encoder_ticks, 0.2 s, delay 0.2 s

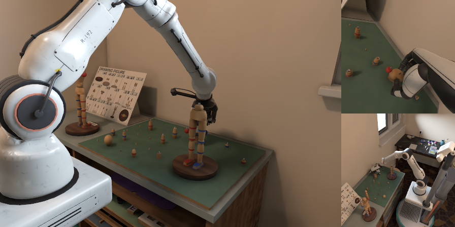R joints 11 35 98 48 30 -91, 723 -34 49, 0 0 -100, 91 42 0, 18, tips 24 39 154, 24 94 156, 9 62 103, -14 58 92, -30 56 82. Torso joints 461. Base. Camera -158 -517 435, 78 56 -29, 59 -81 4
2177,2452,3165,2600,2386,1011,18,24,39,154,24,94,156,9,62,103,-14,58,92,-30,56,82,461,0,0,2048

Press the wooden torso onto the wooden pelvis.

2177,2445,3164,2584,2391,1025,2,25,50,151,26,85,153,9,62,97,-14,58,85,-29,57,78,461,0,0,2048
